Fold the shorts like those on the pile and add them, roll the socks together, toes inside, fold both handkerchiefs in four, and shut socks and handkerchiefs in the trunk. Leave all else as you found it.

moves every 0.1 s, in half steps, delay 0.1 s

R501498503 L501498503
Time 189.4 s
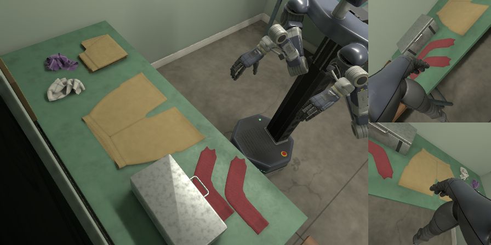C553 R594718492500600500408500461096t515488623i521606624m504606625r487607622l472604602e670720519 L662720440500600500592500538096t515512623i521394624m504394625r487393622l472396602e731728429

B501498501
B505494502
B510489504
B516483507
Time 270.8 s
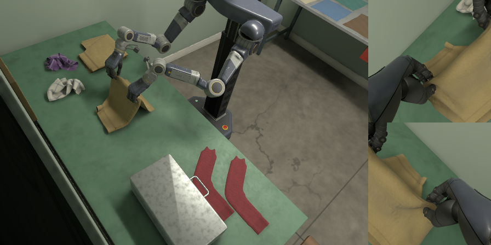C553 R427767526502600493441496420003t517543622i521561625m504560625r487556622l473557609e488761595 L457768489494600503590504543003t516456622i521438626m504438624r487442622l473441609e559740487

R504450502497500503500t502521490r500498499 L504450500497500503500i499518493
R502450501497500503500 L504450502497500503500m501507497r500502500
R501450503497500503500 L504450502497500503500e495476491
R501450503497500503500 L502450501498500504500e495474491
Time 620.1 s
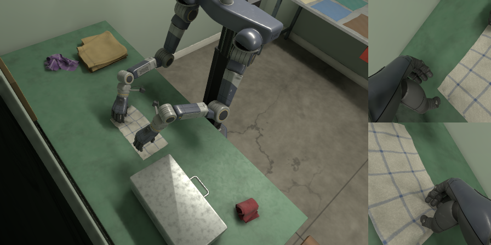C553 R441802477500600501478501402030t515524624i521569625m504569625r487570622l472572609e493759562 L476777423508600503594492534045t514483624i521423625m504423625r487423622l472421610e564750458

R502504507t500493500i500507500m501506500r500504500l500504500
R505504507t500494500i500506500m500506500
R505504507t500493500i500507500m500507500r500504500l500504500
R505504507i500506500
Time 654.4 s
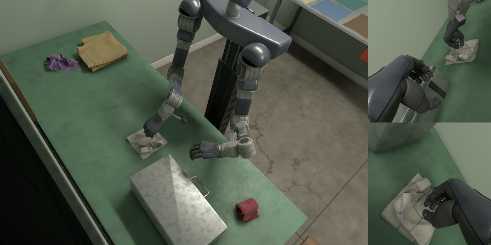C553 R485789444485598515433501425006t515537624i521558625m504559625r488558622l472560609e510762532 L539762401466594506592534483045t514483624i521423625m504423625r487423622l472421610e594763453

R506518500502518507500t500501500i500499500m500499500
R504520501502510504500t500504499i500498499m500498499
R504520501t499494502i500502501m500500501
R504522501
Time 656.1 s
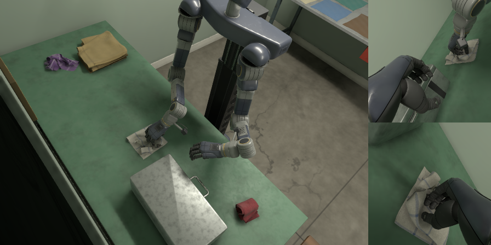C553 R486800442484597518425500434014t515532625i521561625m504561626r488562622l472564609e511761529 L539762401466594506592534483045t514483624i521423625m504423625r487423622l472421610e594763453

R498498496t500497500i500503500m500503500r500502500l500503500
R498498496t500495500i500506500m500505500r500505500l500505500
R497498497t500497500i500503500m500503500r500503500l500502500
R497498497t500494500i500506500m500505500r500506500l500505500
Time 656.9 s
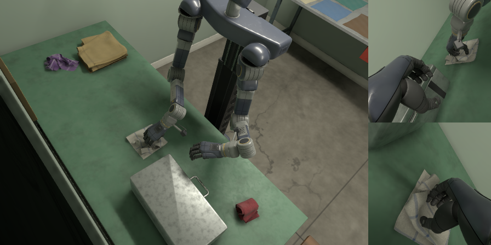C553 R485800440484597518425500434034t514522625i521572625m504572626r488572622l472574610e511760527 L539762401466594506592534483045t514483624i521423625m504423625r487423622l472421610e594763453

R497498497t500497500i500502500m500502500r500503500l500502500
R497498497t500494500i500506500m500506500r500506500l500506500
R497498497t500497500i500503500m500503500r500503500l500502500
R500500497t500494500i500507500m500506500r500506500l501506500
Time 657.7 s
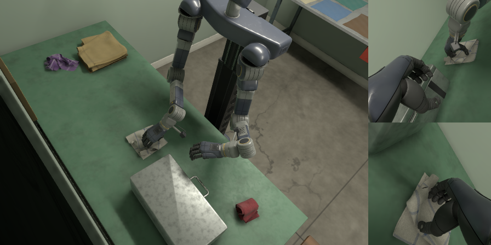C553 R484800438484597518425500434056t515512625i521582626m504582626r488583622l473585610e510759525 L539762401466594506592534483045t514483624i521423625m504423625r487423622l472421610e594763453

R499498499t500497500i500503500m500503500r500503500l500503499
R498498496t500494500i500506500m500506500r500506500l500504499
R498498496r500504500
R499500499t500494500i500506500m500506500r500506500l500504499
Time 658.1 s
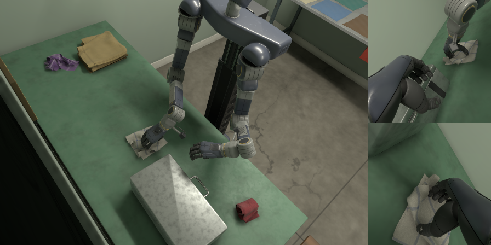C553 R484800436484597518425500434067t515506625i521588626m504588626r488589622l473589609e510758524 L539762401466594506592534483045t514483624i521423625m504423625r487423622l472421610e594763453

R499500499
R497498497t500494500i500506500m500505500r500505500l500505499
R498498496t500495500i500505500m500504500r500504500l500505498
R498498496t500495500i500505500m500505500r500505500l500506498
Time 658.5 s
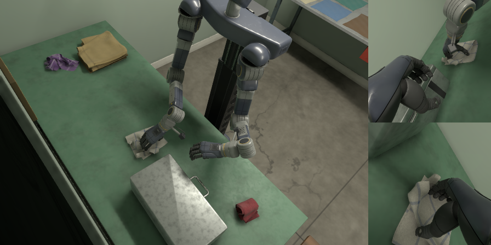C553 R484800435484597518425500434080t515499625i521594626m504594626r488594622l472594607e510758523 L539762401466594506592534483045t514483624i521423625m504423625r487423622l472421610e594763453

R498498496t500495500i500505500m500505500r500505500l500506497
Rt500496500i500504500m500505500r500505500l499506497
R499500499t500496499i500504499m500505499r500505500l499504498
R497500497t500497499i500503499m500504499r500504500l500503499
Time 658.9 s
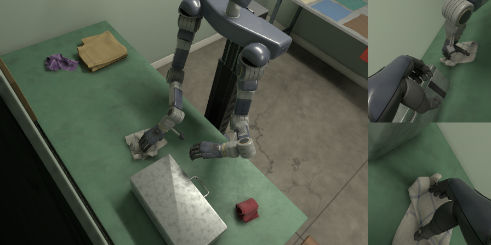C553 R483800434484597518425500434092t515493625i521600626m504600626r487601622l472600604e509757522 L539762401466594506592534483045t514483624i521423625m504423625r487423622l472421610e594763453

R498498496t501495499i500505499m500505500r500505500l500503498
R500498497i500504499m500504500l500503498
R499498499
Rt500499500
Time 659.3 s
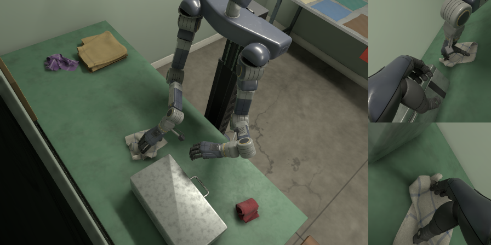C553 R483800433484597518425500434096t515488623i521605624m504606625r487606622l472601604e509757521 L539762401466594506592534483045t514483624i521423625m504423625r487423622l472421610e594763453

hold
hold
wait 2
R501486501t500502501i500498501m500498500r500498500l500501499
R501472501t500504501i500496501m500496500r500496500l500499500
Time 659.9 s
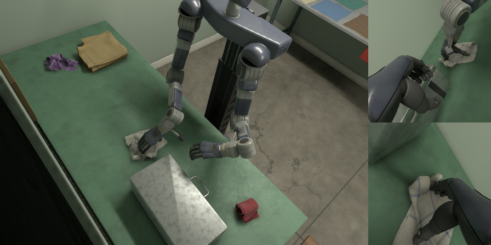C553 R483800433484597518425500434096t515488623i521606624m504606625r487607622l472602604e509757521 L539762401466594506592534483045t514483624i521423625m504423625r487423622l472421610e594763453

R501466501t500505502i500494502m500499500r500492500l500497502
R502470504t500502500i500496500m500497500r500498500l499500500
R503472506t500505501i500498500m500499500r500495500l499499501
R502472507t500512502i500496501m500497500
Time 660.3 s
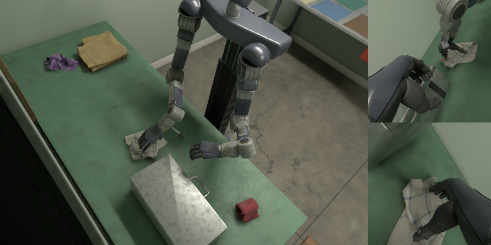C553 R483794433484597518425500434095t515492624i521600626m504603625r487600622l473598605e509756520 L539762401466594506592534483045t514483624i521423625m504423625r487423622l472421610e594763453

R500472506499496499500t500503501i500499500m500499500r500498500l500499500
R500474508497492497500t500505501i500495500m500497500r500498500l500499500
R498478514497490494500t500495499i500500499m500497500
R494478519495488493500t500498498i500497499m500495500r500496500l499500500
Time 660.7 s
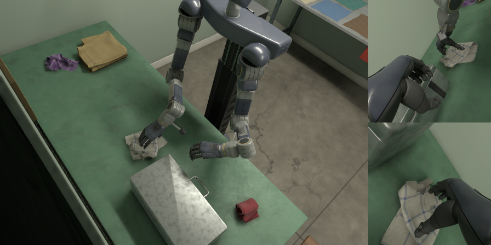C553 R483788434484597516427500432085t515499626i521596626m504601625r487597622l473595607e508757521 L539762401466594506592534483045t514483624i521423625m504423625r487423622l472421610e594763453

R492476523494488495500m500495500l499501500
R490476529494488495500t500501499i500495500m500495500r500496500l500499500
R487478532494488495500t500505500m500495500
R483478536496488496500i500496501m500499500r500496500l500498501
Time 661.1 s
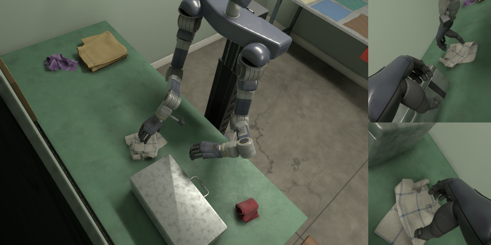C553 R482783438488599511434500425081t515497624i521593625m504595625r488593622l472593608e508759526 L539762401466594506592534483045t514483624i521423625m504423625r487423622l472421610e594763453

R482480540496488496500t500515501i500492500m500497500
R481480545494488495500t499505500i500496500m500495500r500496500l500497501
R478480548494488495500t499503500r500497500
R475482551494490495500t500501499i500498500m500495500r500496500l500496500
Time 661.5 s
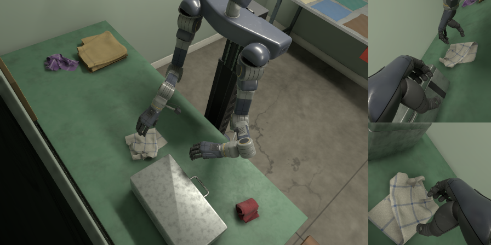C553 R478779446490599506441499419064t515509625i521585625m504590625r488589622l472591609e509762534 L539762401466594506592534483045t514483624i521423625m504423625r487423622l472421610e594763453

R474482555495490493500t500500499i500499500m500499500r500497500l500497500
R473484559497488494500t501509500i500494500m500498500r500495500l500496500
R470484562496488496500t500501500i500499500
R469486564494488495500t500509500i500496500m500497500r500495500l500496500
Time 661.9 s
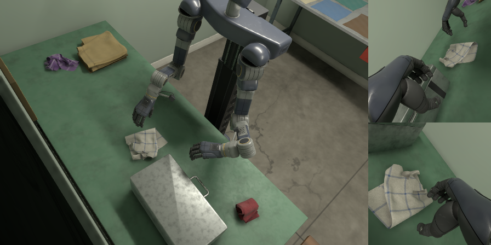C553 R472775457494600502448498415060t515510624i521584625m504586625r488584622l473586609e511764542 L539762401466594506592534483045t514483624i521423625m504423625r487423622l472421610e594763453

R469486566494488495500t499502500m500497500
R469488564496488496500m500495500
R481492542t500502500i500498500m500499500
Rt501511499i500494500m500497500
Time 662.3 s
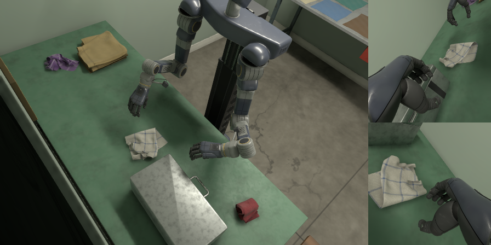C553 R466772471498600497456496410051t515515624i521580625m504583625r488580622l473582609e514766548 L539762401466594506592534483045t514483624i521423625m504423625r487423622l472421610e594763453

Rt500499500i500499500
Ri500501500
Ri500503500
hold
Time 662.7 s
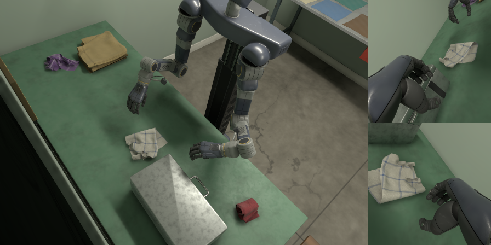C553 R465772472498600497457496410047t515517624i521578626m504580625r488580622l473582609e514766548 L539762401466594506592534483045t514483624i521423625m504423625r487423622l472421610e594763453

R492498512 L485498513499500499500t501500500i500501500m500501500
R477494525499498499500 L458498534498498496500
R466490534497496500500 L437500548498498493500t500499500r500501500l500501500
R463490537 L433500552500498492500t500499500
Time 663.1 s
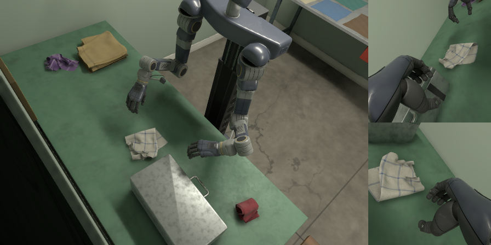C553 R463772475498600497457496410050t515515624i521579626m504580625r488580622l473582609e514766548 L535762404468594505593533483045t515483624i521424625m504423625r487423622l472421610e593764455

R468490535499496501500 L436502549500498492500
R470490532 L440502545498496493500
R472492531497498500500 L442504542498496493500t500497500i500501500m500501500
R474492528497496500500 L444504541500498494500t500493499i500503500m500502499
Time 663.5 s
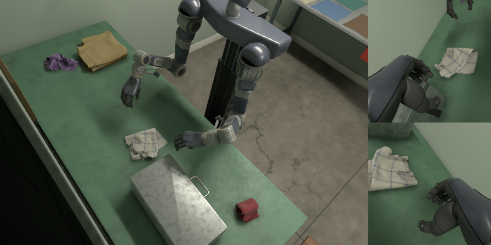C553 R455770482498600495460495409050t515515624i521579626m504580625r488580622l473582609e512765548 L521763415474596504595526485044t515483624i521424625m504424625r487423622l472422610e591765458

R477492525 L445504539500498494500t500498500i500500501m500501500r500501500l500501500
R478494524499496501500 L448506536498498493500t500502500i500500501
R483494522 L450508533498498493500
R487494518497498500500 L453508530498496493500t500502500
